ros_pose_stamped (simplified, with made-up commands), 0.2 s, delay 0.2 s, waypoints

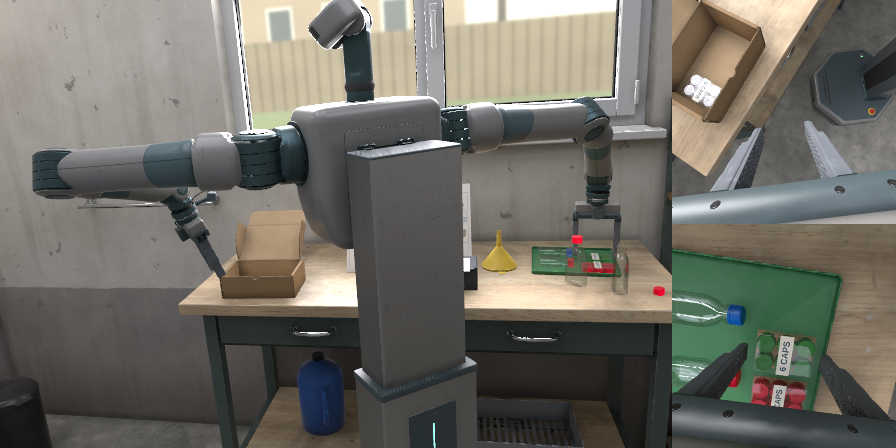R 199 -901 39, 0 1 -100, -69 -72 0, 106. L 485 263 161, 1 -34 -94, -100 -3 0, 60. Base. Camera -1075 592 690, 88 -40 -26, -43 -90 -8
right_pose: {position: {x: 0.1994, y: -0.9009, z: 0.0387}, orientation: {x: -0.927, y: 0.374, z: 0.003, w: 0.003}}
right_gripper: {position: 0.1059}
left_pose: {position: {x: 0.4846, y: 0.2633, z: 0.1613}, orientation: {x: 0.708, y: -0.684, z: 0.125, w: 0.121}}
left_gripper: {position: 0.0604}
base: {forward: 0.0000, left: 0.0000, turn_left: 0.000}

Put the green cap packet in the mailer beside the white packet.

right_pose: {position: {x: 0.1992, y: -0.9012, z: 0.0278}, orientation: {x: -0.929, y: 0.369, z: 0.001, w: 0.002}}
left_pose: {position: {x: 0.4841, y: 0.2644, z: 0.1612}, orientation: {x: 0.708, y: -0.684, z: 0.125, w: 0.123}}
base: {forward: -0.0001, left: -0.0007, turn_left: 0.001}
